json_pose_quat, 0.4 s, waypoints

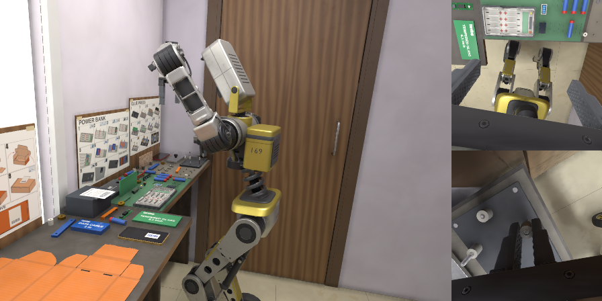R 435 -512 55, -2 -19 -98, -100 9 0, 14. L 334 69 420, 0 0 -100, 0 -100 0, 110. Base. Camera -343 1161 515, 34 -91 -23, -93 -37 7
{"right": {"position": [0.435, -0.512, 0.055], "rotation": [0.071, 0.671, -0.735, 0.066], "gripper": 0.014}, "left": {"position": [0.334, 0.069, 0.420], "rotation": [0.001, 1.000, 0.000, 0.000], "gripper": 0.110}, "base": [0.000, 0.000, 0.000]}

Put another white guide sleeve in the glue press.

{"right": {"position": [0.435, -0.514, 0.051], "gripper": 0.009}}
